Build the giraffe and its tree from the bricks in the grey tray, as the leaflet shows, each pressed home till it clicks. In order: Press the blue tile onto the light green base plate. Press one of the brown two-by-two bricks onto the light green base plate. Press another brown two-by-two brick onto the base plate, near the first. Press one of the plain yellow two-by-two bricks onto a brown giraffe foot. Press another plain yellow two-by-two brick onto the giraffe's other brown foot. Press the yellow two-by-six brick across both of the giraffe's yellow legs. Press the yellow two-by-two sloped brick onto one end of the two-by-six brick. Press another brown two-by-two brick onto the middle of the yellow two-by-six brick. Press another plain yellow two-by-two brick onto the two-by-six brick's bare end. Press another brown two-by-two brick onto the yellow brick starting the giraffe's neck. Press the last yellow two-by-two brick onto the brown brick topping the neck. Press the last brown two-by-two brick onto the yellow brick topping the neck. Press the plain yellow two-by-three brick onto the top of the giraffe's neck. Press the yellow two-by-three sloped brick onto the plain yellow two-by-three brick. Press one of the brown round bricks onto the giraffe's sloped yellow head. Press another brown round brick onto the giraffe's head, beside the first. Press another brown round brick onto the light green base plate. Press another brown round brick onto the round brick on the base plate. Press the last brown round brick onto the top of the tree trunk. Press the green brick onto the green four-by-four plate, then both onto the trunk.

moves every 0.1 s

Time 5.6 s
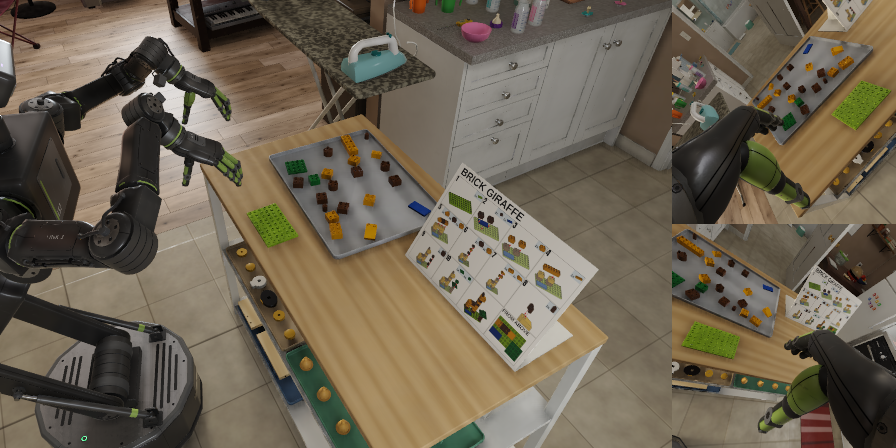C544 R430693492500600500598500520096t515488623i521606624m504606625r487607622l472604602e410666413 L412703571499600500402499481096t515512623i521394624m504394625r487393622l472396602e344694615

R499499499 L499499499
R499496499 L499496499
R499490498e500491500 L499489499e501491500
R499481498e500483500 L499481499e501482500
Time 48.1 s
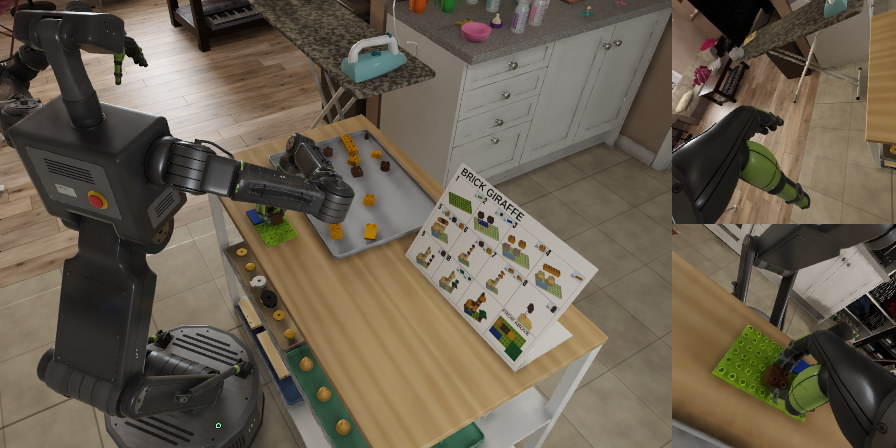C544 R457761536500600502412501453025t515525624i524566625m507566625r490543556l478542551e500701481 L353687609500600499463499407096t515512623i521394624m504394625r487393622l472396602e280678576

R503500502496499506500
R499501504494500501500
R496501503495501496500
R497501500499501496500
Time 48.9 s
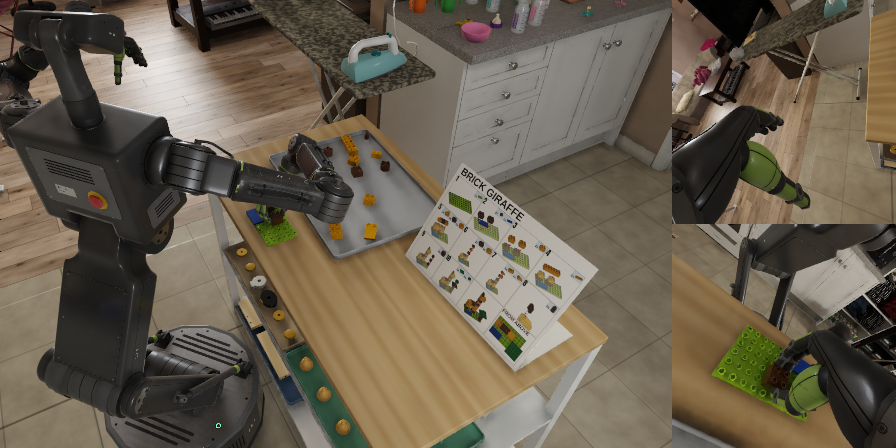C544 R457762537499600499412499453025t514525624i524566625m507566625r490543556l478542551e499701483 L353687608500600500463499407096t515512623i521394624m504394625r487393622l472396602e280678576

R500509498t504531488
R500508498
hold
hold
R501504498t502516496i498492498m499492498
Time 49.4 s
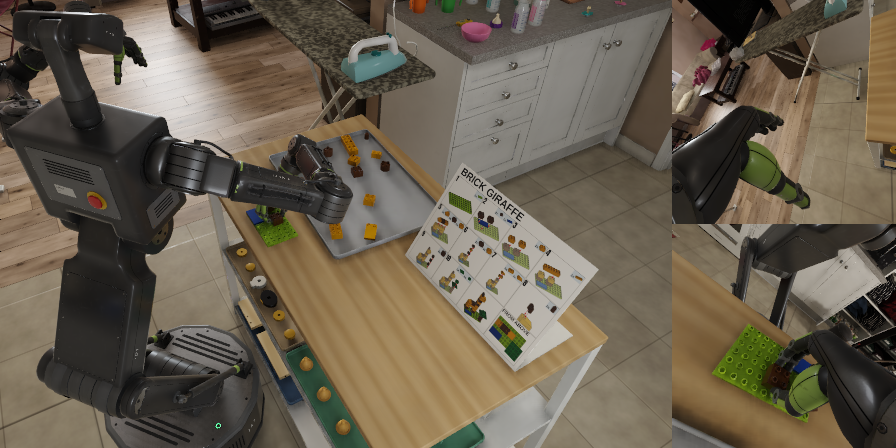C544 R457762537499600499412499452025t515526624i524566625m507566624r490543556l478542551e499702483 L353687609500600500463499407096t515512623i521394624m504394625r487393622l472396602e280678576

R501501498t500500501i500499500m500499500
R500499499t500498500i500502500m500502500
R500498499t500496500i501504500m500504500
R500497499t500495499i500507500m500507500r500499502l500499501
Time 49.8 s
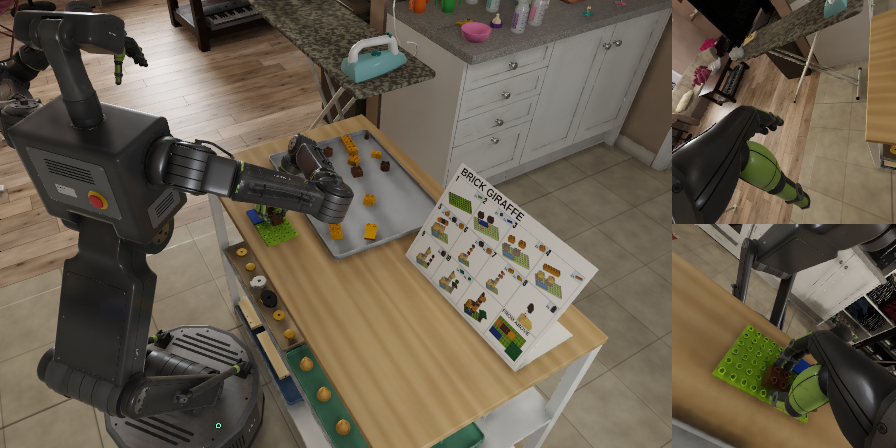C544 R457762537499600499412499452031t514522624i524568625m507569625r490543556l478542551e499702483 L353687609499600499463499407096t515512623i521394624m504394625r487393622l472396602e280678576

R500495499i500507500m500506500r500496504l501497503
R502485499t501498500i499504500r500499505l500499504
R507476499m499501500r500499503l500499503
R525475501500501500500r500501504l501500505
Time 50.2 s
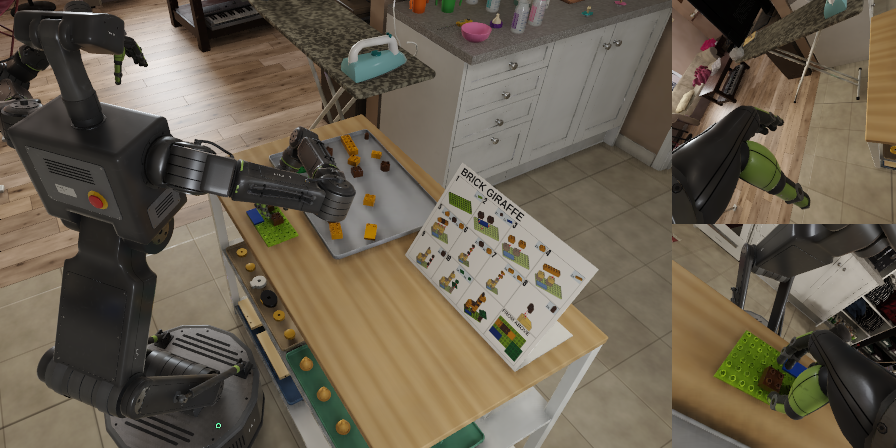C544 R460755537499600499412499452041t515519624i524574625m507574625r490541561l478540555e500699482 L353687609500600500463499407096t515512623i521394624m504394625r487393622l472396602e280678576

R545479502500502500500t500499500i500501500m499502500r500500504
R558486503500502500500l501500504e506484496
R563494503500502499500r500500502l500500502
R559500503500502499500
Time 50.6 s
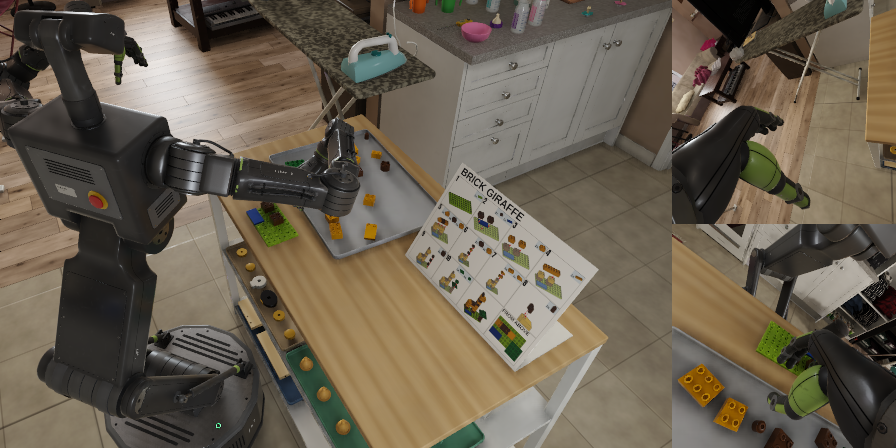C544 R486750538499600499411499455043t515518624i524575625m506576625r490541565l479539559e503693480 L353687609499600500463499407096t515512623i521394624m504394625r487393622l472396602e280678576

R550504502r500499501
R534508501r500499501
R518510500
R507507500501500499500
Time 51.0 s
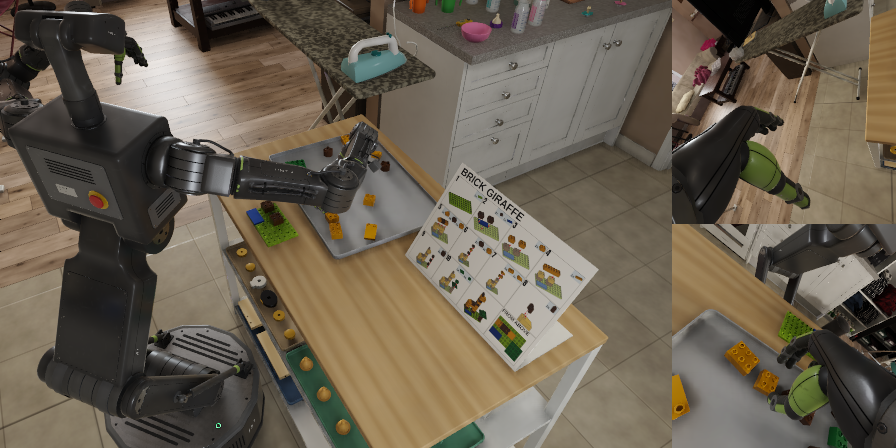C544 R499754539499600500410499456043t515518624i524575625m506576625r490540566l479539560e502694484 L353687609499600500463499407096t515512623i521394624m504394625r487393622l472396602e280678576

hold
hold
hold
R499506499
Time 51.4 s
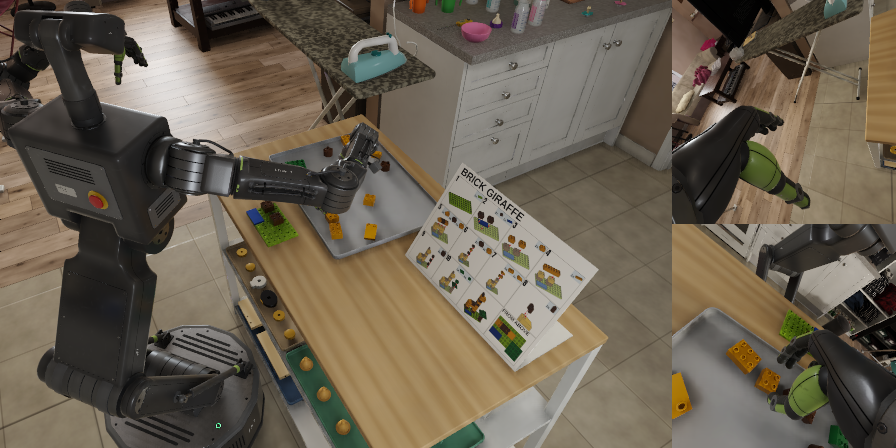C544 R499755539500600500410500456043t515518624i524575625m506576625r490540566l479539560e502694483 L353686609499600500463499407096t515512623i521394624m504394625r487393622l472396602e280678576

R499513498
R499516498
R498515499t500505500i500495500m500495500
R499511499t500511500i500489500m500489500
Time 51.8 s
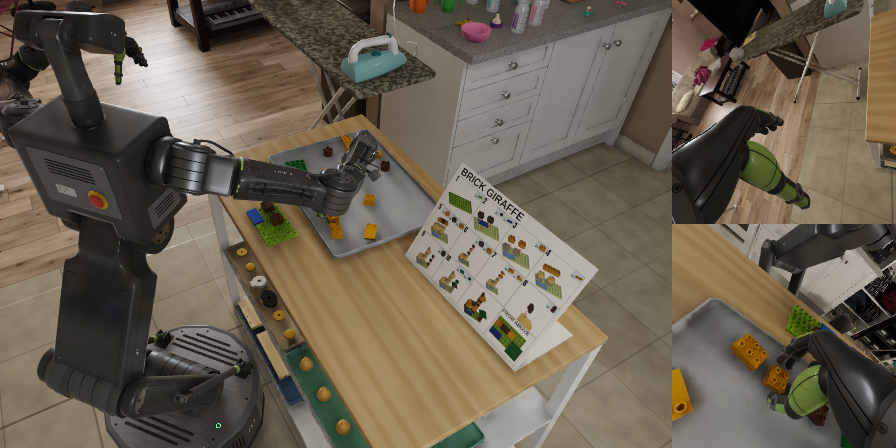C544 R499762539500600500410500456038t515520624i524573625m506574625r490540566l479539560e501696484 L353687609499600500463499407096t515512623i521394624m504394625r487393622l472396602e280678576

R499507499i500489500m500489500
Rt500509500i500495500m500496500
Rt500503499m500499499
Rt502516496i498493498m500494497r500500498l500500498
R500498499t503527491i498487496m500487495r500500497
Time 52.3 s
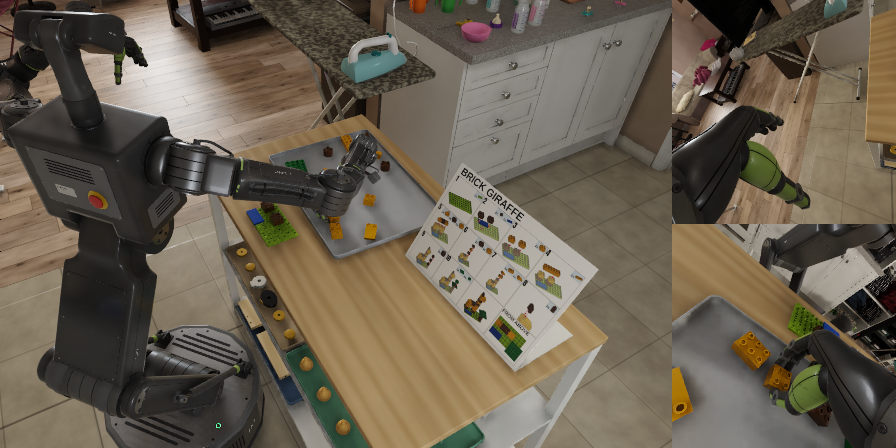C544 R499763539500600500410500456028t515524624i524567626m506568625r490540566l479539559e501697484 L353687609499600500463499407096t515512623i521394624m504394625r487393622l472396602e280678576

R499487499t503530489i498485495m500486495l501500497
R496474501t503531489i498483495m499484495r500500497
R481468504r500500497l501501498
R463468508500499500500m499484494l501500498e503491501
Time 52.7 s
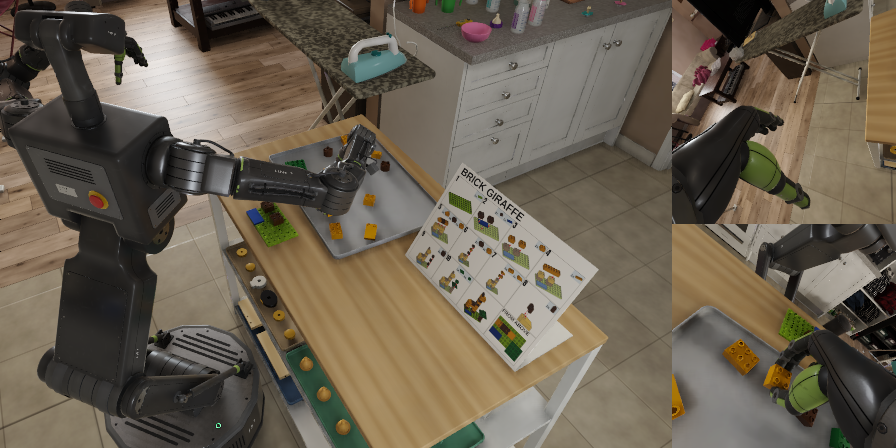C544 R495754540500600500410500456026t515526624i524566625m506567625r490540561l479540556e502695483 L353687609499600500463499407096t515512623i521394624m504394625r487393622l472396602e280678576

R449477512499498500500t503531488r500500497l500500498e499498508
R440487514499498500500e496504514
R436495515500498501500r500501497l500500498
R437499514500498501500
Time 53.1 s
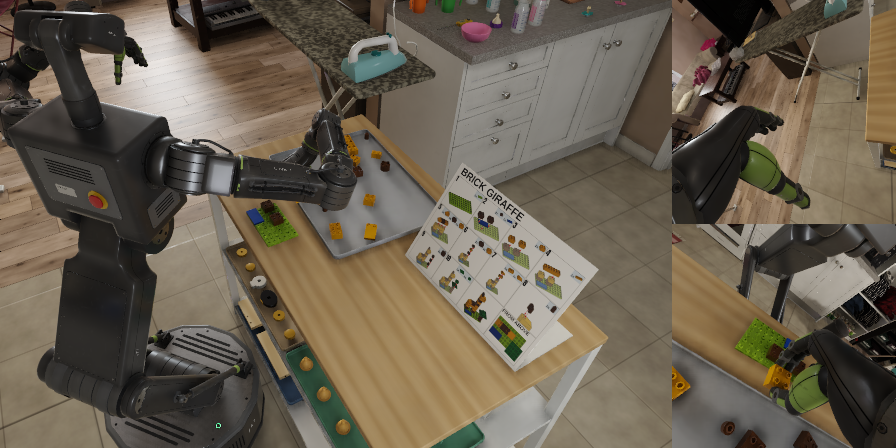C544 R471747546500600500412500453025t515526624i524566626m506567625r490540559l479540554e501695488 L353687609499600499463499407096t515512623i521394624m504394625r487393622l472396602e280678576

R444505512l500501498
R454510510500499501500
R471514506500499501500t503530489i498484495m500486494r499501499
R487515502
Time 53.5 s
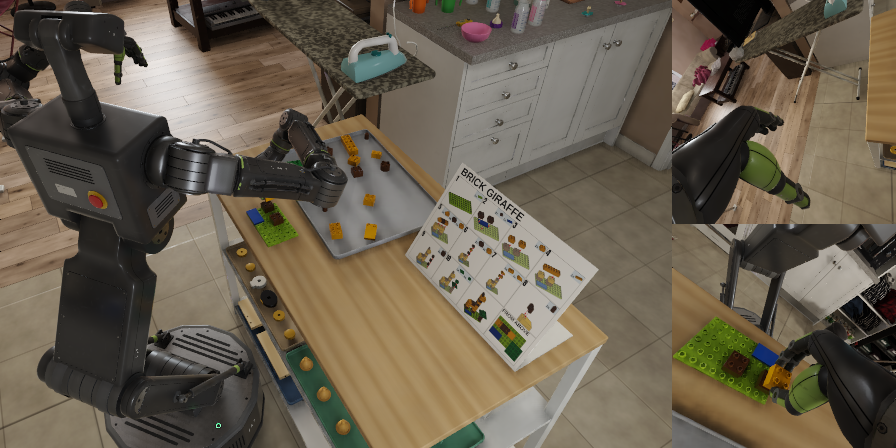C544 R451752550500600499413499451025t515526624i524566626m506567625r490541557l478541552e495702497 L353687609500600499463499407096t515512623i521394624m504394625r487393622l472396602e280678576

R497510499t503529490i498485495r500501499l500501499
hold
hold
Rt503528490r499501499
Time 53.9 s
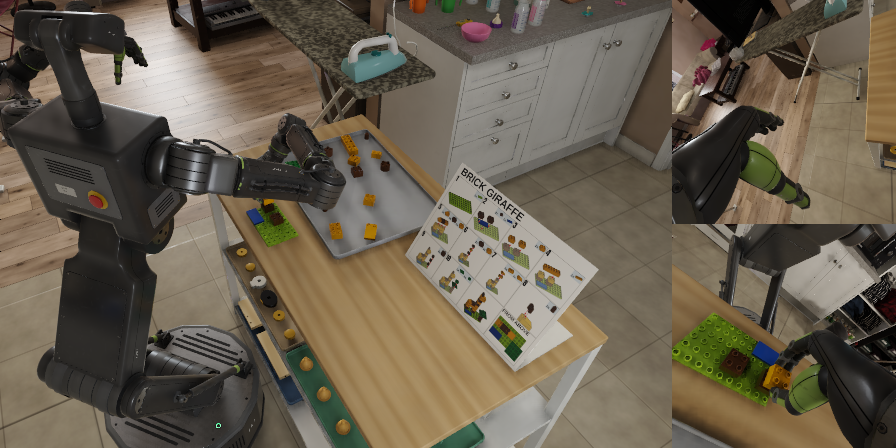C544 R450754550500600499413499451025t515526624i524566625m507567625r490542556l478541551e495703497 L353687609500600500463499407096t515512623i521394624m504394625r487393622l472396602e280678576

hold
hold
hold
R501499499
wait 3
R499503499500502500500
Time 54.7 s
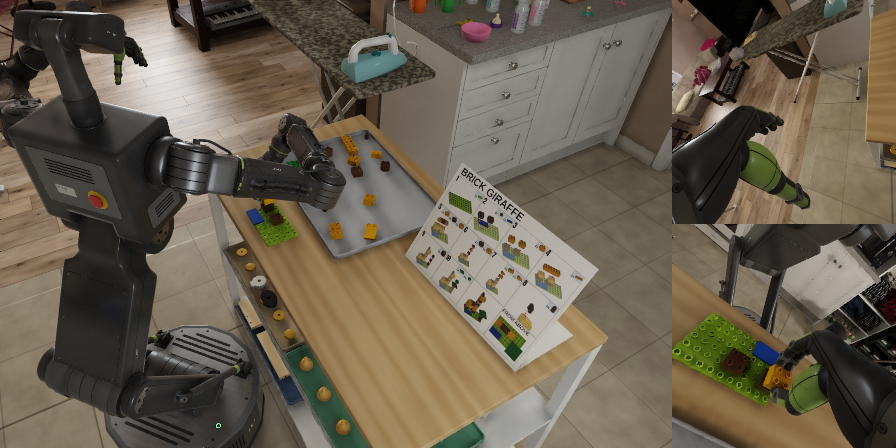C544 R450754550499600499413499451026t515526624i524566625m507567625r489543556l478542551e495703497 L353687609500600500463499407096t515512623i521394624m504394625r487393622l472396602e280678576

R499506499501504501500
R500506498
R500503498
R499501498501501498500
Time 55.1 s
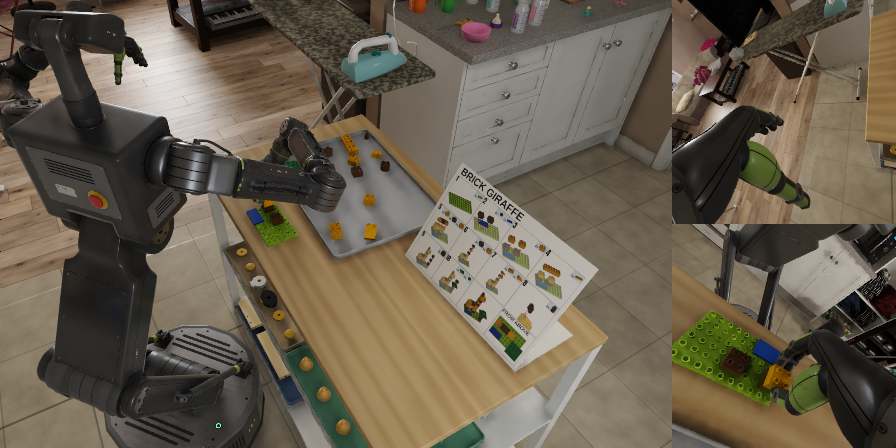C544 R450757550498600500411498454025t515526624i524566625m507567625r489543556l478542551e495704495 L353687609500600500463499407096t515512623i521394624m504394625r487393622l472396602e280678576

R498501498501501497500
R500501498502499500500
R503501498502498504500t503530489
R503501500498500505500
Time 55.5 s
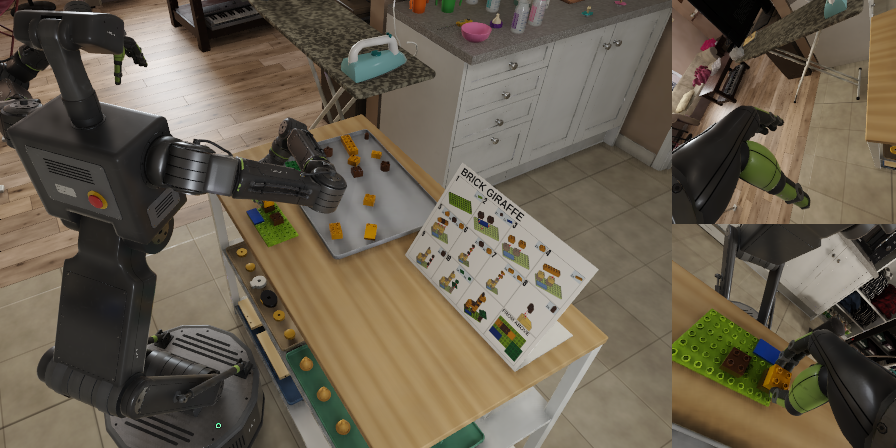C544 R450757550498600502411499454025t515526624i524566625m507566625r489543556l478542551e495704494 L353687609500600500463499407096t515512623i521394624m504394625r487393622l472396602e280678576

R501501503494501502500
R497501502495500497500
R495501500499499493500
R497501496504499495500
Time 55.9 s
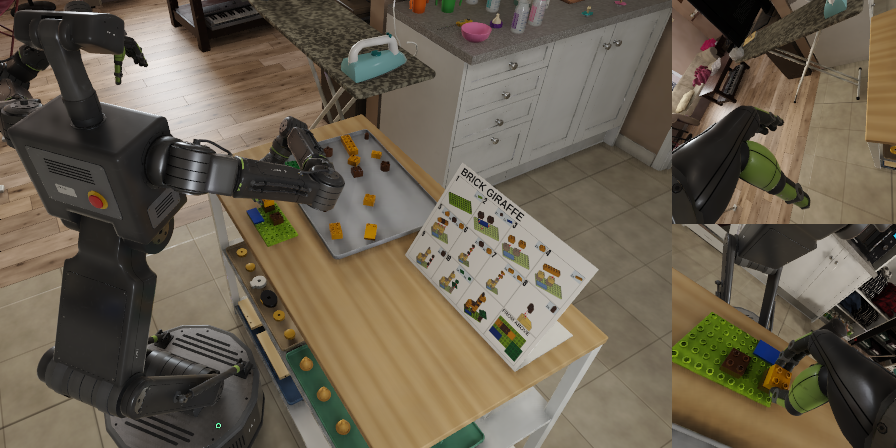C544 R450757551501600497411499455025t515526624i524566625m507566625r489543556l478542551e494704497 L353687609499600499463499407096t515512623i521394624m504394625r487393622l472396602e280678576

R500500494507501500500t504531488
R502501496503501502500
R502502500498499503500e499499505
R501503502497499502500
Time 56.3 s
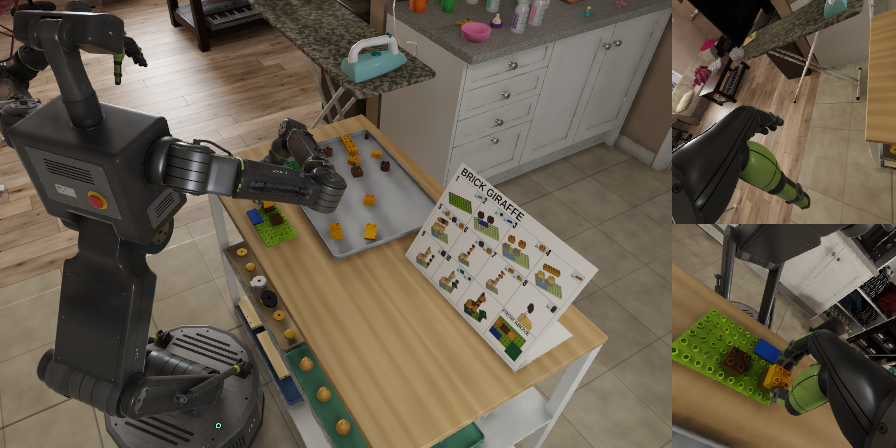C544 R450757550499600500411499455025t516526624i524567625m507567625r489543556l478542551e495703495 L353686608500600500463499407096t515512623i521394624m504394625r487393622l472396602e280678576

R500505501
R500508500t503530489i498483495m498484494
R500510499
hold
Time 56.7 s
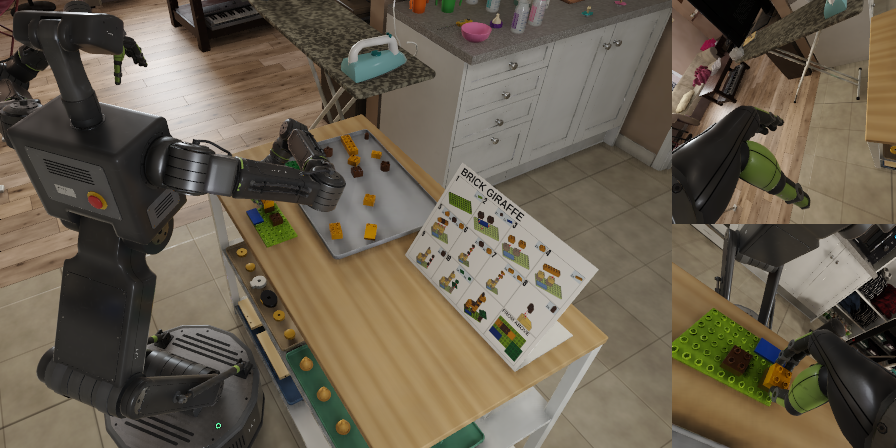C544 R450758550499600499411498454025t516526624i525567625m506567625r489543556l478542551e495704496 L353686608500600500463499407096t515512623i521394624m504394625r487393622l472396602e280678576

Rt502530489
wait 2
R500505499t501516496i498492498m500492498
R500502499t500499500i500499500m500499500
R500500500t500498500i500502500m500502500
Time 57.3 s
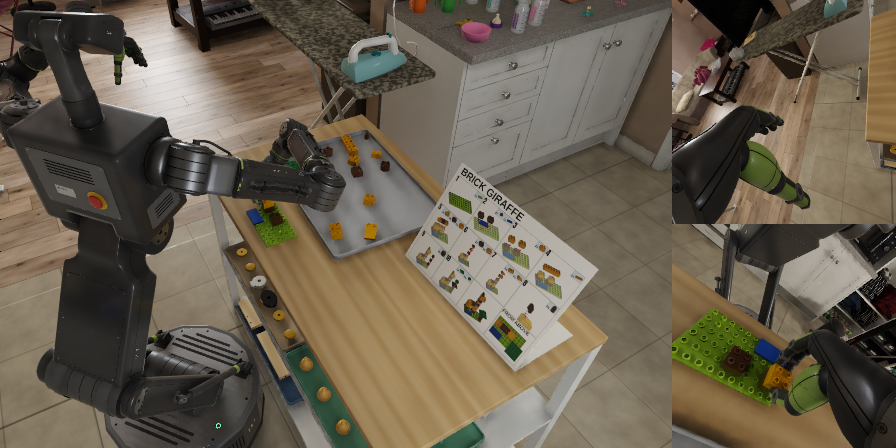C544 R450758550499600499411498454028t516524624i525567626m506568625r489543556l478542551e495704496 L353687609500600499463499407096t515512623i521394624m504394625r487393622l472396602e280678576

R500498500t500497500i501504500m500504500
R500497499t500495500i500507500m500507500r500499502l500499501
R500494499t499495500i499506500m500506500r500498506l501497503
R503485500500501500500t499497500i499503500m500503500r500499504l501498505
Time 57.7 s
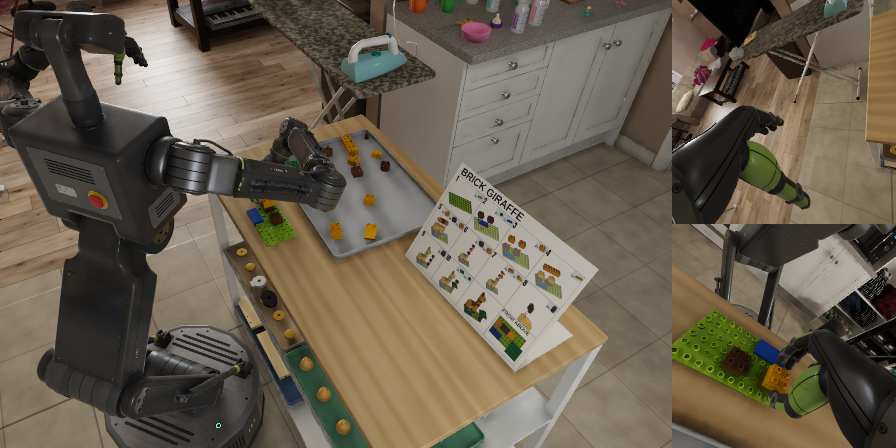C544 R450757550499600499411499454039t516520624i525574626m506574625r490541558l478540552e495703496 L353687609500600499463499407096t515512623i521394624m504394625r487393622l472396602e280678576

R509476503500504500500r500499503l501499503
R523478511501514500500m500499500r500499505l500500502
R537485518500526500500t500499500i500501500m500501500l500500502
R541492519500532500500r500500504
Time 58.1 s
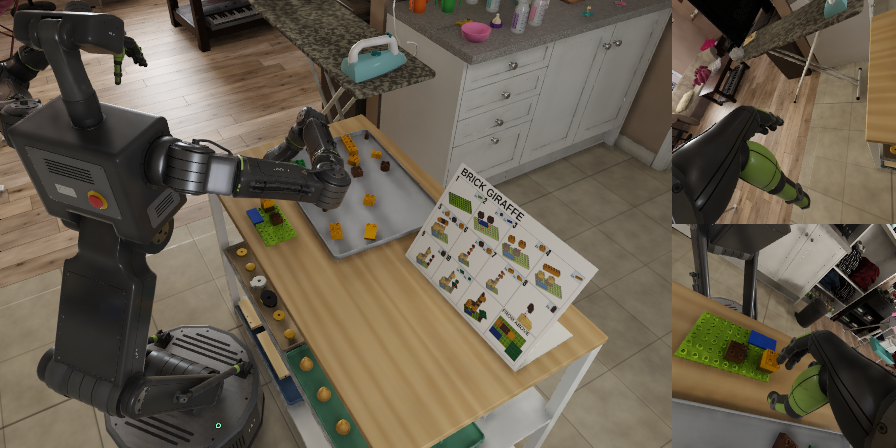C544 R462748556499600499402499481041t515519624i524575626m506575625r490540564l478539557e498699493 L353687609500600500463499407096t515512623i521394624m504394625r487393622l472396602e280678576

R538496517501534499500l501500502
R535498515501534499500l501500502e507492483
R533499513500534500500
R531499510501534500500l500500502
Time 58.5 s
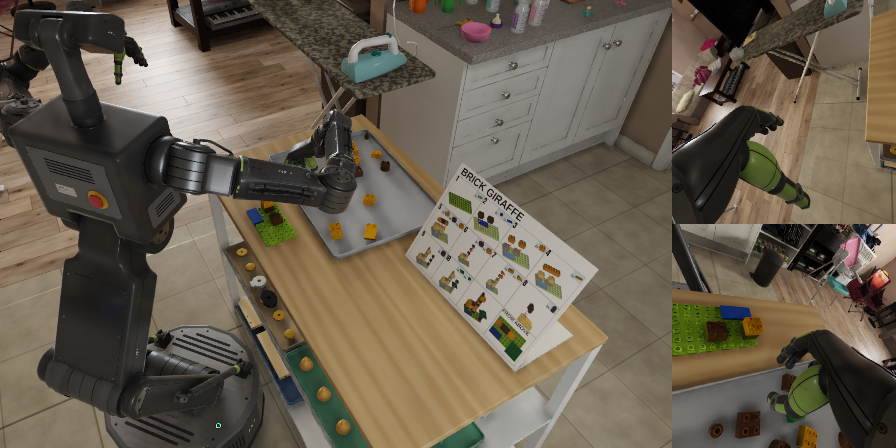C544 R477748563499600500406499533042t515518624i524575626m506576625r490540566l479539559e501696486 L353686609500600500463499407096t515512623i521394624m504394625r487393622l472396602e280678576

R531500507501533499500l500500501
R531500504501533499500
R531500502500534499500
R532500500500534499500
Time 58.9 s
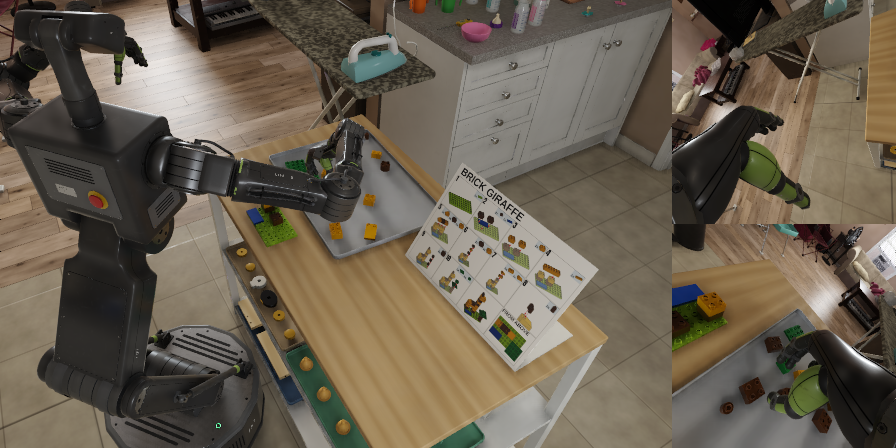C544 R490748565499600500429500571042t515518624i524575626m506576625r490540566l478539559e503694476 L353687609499600500463499407096t515512623i521394624m504394625r487393622l472396602e279678576

R532501499501533499500
R532502496501533499500
R534501493500534499500e503487482
R535502491500534500500e503486485
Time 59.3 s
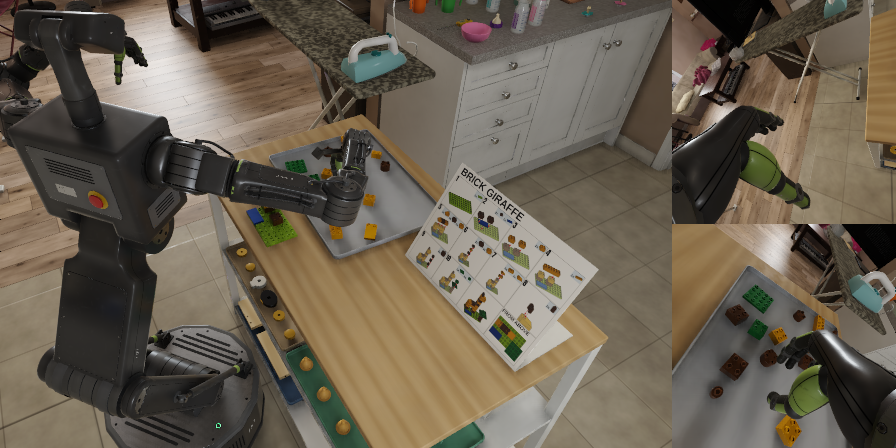C544 R507749564500600500480500598042t515518624i524575626m506576625r490540566l478539559e504689468 L353686609499600500463499407096t515512623i521394624m504394625r487393622l472396602e280678576

R538502490501534500500e502489487
R540504488500531499500e500496489
R540506488500527499500e500498495
R530509490500518500500e500500499
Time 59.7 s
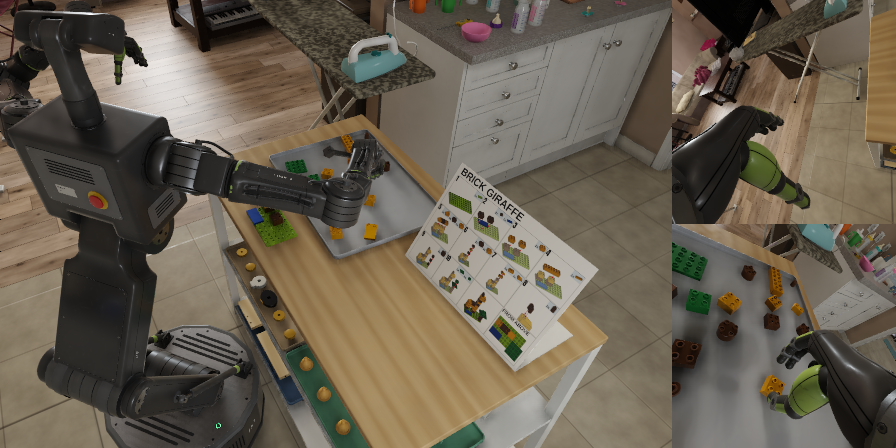C544 R524752559500600500524500597042t515518624i524575626m506576625r490540566l478539559e505686463 L353686608499600500463499407096t515512623i521394624m504394625r487393622l472396602e280678576

R517508494500508500500
R506505497
R501501499
R499499500500500499500
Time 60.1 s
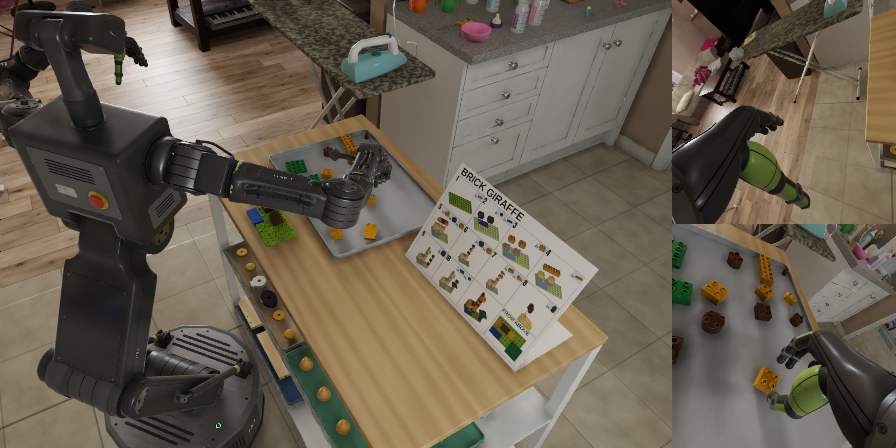C544 R527754558500600500527500596042t515518624i524575626m506576625r490540566l478539559e505687463 L353687609499600500463499407096t515512623i521394624m504394625r487393622l472396602e280678576

hold
hold
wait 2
R498498499
hold
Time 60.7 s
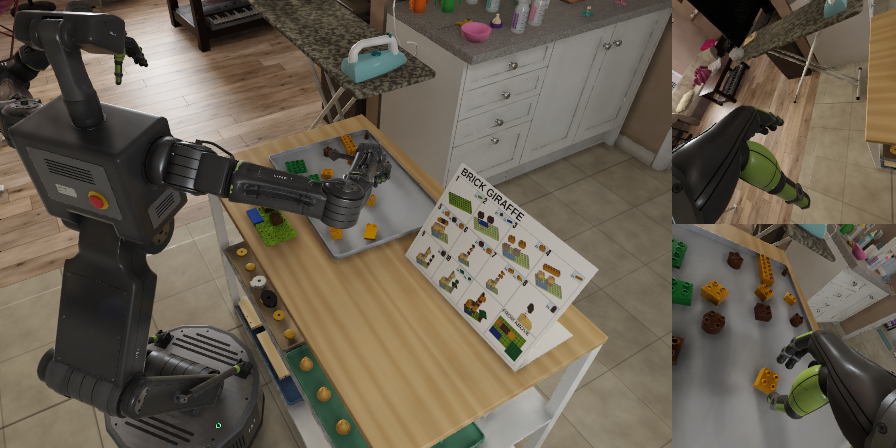C544 R527754558500600500527500596042t515518624i524575626m506576625r490540566l478539559e505687463 L353687609499600500463499407096t515512623i521394624m504394625r487393622l472396602e280678576

hold
hold
R498506500
R497513501
R497516501
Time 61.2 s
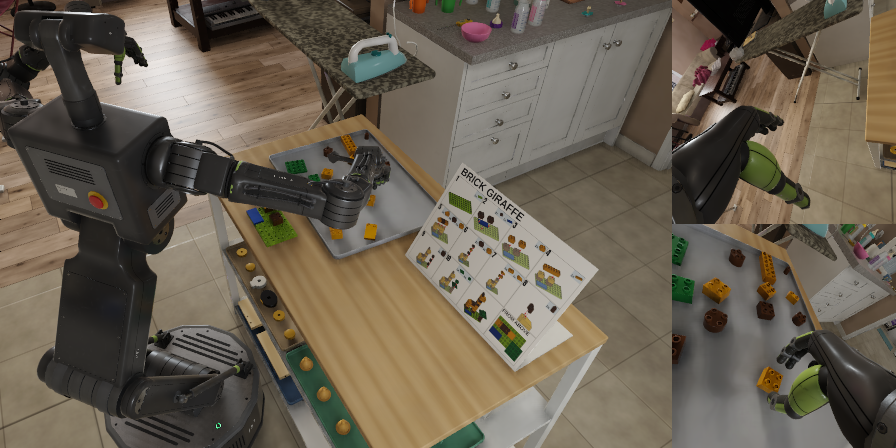C544 R527757558500600500527500596042t515518624i524575626m506576625r490540566l478539559e504688464 L353687609499600500463499407096t515512623i521394624m504394625r487393622l472396602e280678576

R499515500t500505500i500493500m500494500
R500511499t500511500i500487500m500488500
R499506499t500511500m500488500
R499502499t500509501m500495500
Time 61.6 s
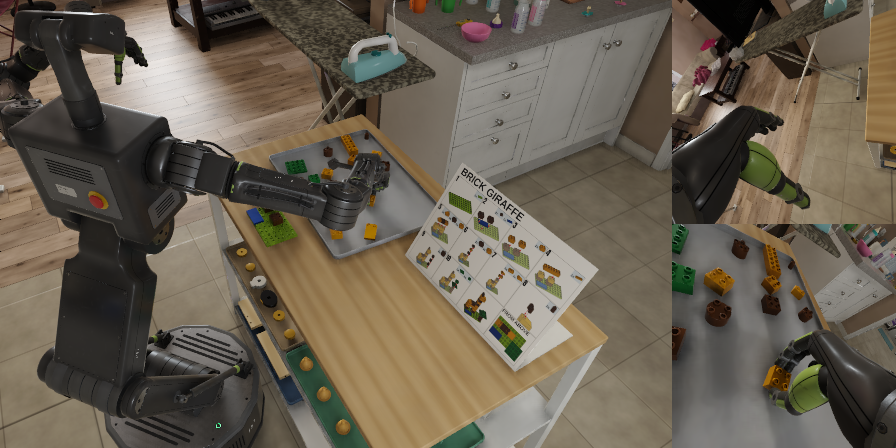C544 R527762559500600500527500596028t515524625i525566626m506567626r490540566l478539559e504690465 L353687609499600500463499407096t515512623i521394624m504394625r487393622l472396602e280678576

Rt500505499i499496499m500498499
Rt502518494i498490496m500493496r500500498l501501498
R499499498500499500500t503529489i497485495m499487494r500500497
R498487498i498485495l501500497
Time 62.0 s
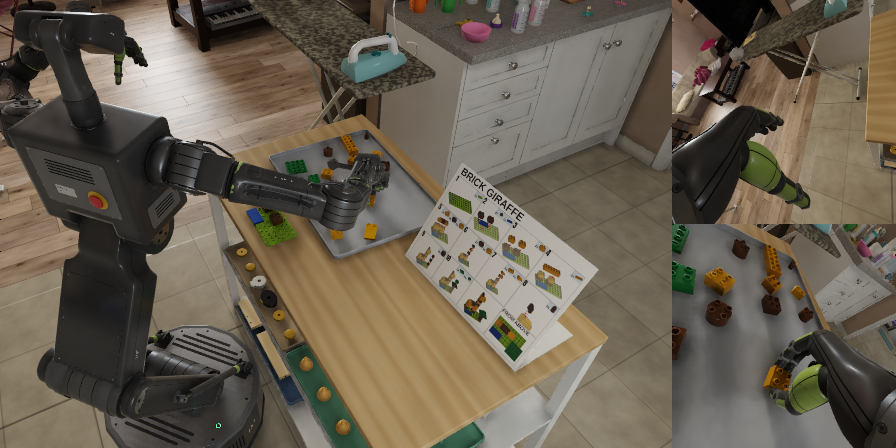C544 R526763559500600500527500596026t515525624i524566625m506566625r490540564l479540558e504690465 L353687609499600500463499407096t515512623i521394624m504394625r487393622l472396602e280678576

R495473499500496500500t503530489i498484495m499487495r500500497l501500498
R480468502500485500500r500500497l500500498
R464472503500474500500l500500498
R459481503500468501500m500486494r500500497l500500498
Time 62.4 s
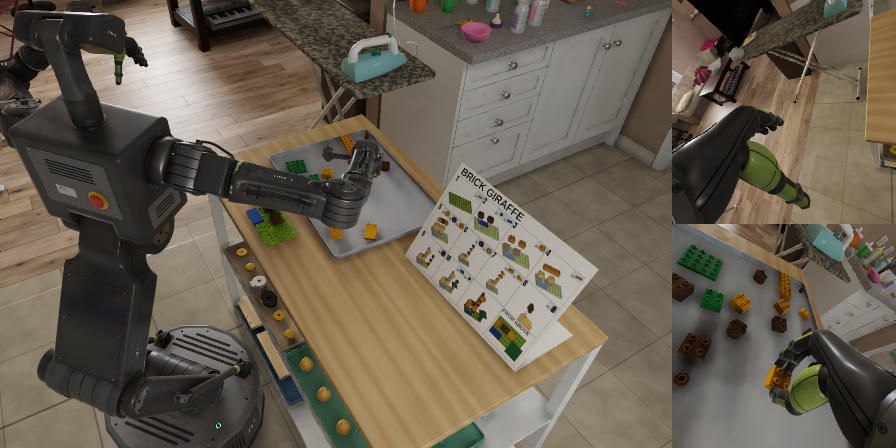C544 R518751559501600500506500600025t515526624i524566626m505567625r490540561l479540555e505686463 L353686608499600500463499407096t515512623i521394624m504394625r487393622l472396602e280678576

R459489503500466501500
R461494502500466501500r500501497l500501498
R463496501500465501500
R465496499500465501500
